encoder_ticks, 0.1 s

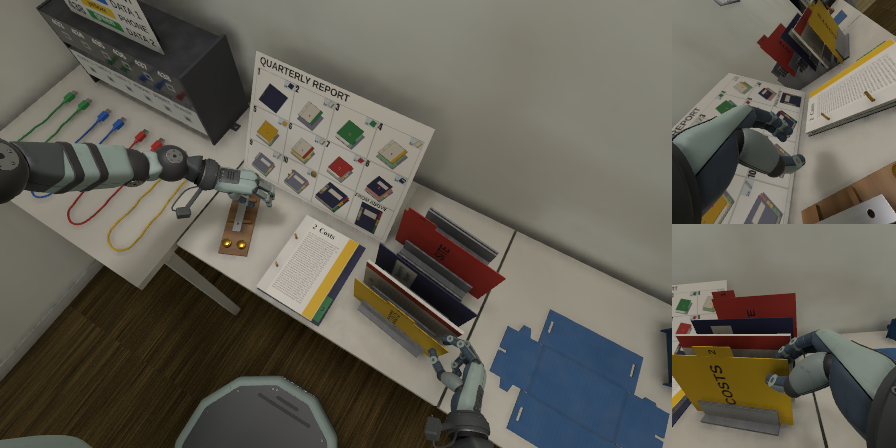R joints 50 69 63 102 -45 8 -51, 458 -264 138, 41 73 -54, 90 -40 15, 18, tips 13 24 104, 19 55 106, 6 55 106, -8 34 55. L joints 80 36 34 61 -30 -27 -86, 563 204 97, 14 -27 -95, -46 83 -31, 30, tips 12 -18 104, 20 -61 105, 5 -61 105, -9 -34 55. Torso joints 833. Base. Camera 306 -150 841, 36 22 -91, 48 -88 -2
2619,2837,2765,3205,1537,2137,1472,18,13,24,104,19,55,106,6,55,106,-8,34,55,2959,2458,2430,2744,1705,1739,1064,30,12,-18,104,20,-61,105,5,-61,105,-9,-34,55,833,0,0,2048

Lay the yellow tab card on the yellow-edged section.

2620,2837,2765,3205,1537,2136,1472,9,13,28,105,20,49,106,6,49,106,-8,34,55,2958,2457,2430,2743,1705,1739,1065,31,12,-18,105,20,-60,105,5,-61,105,-9,-34,55,833,0,0,2048
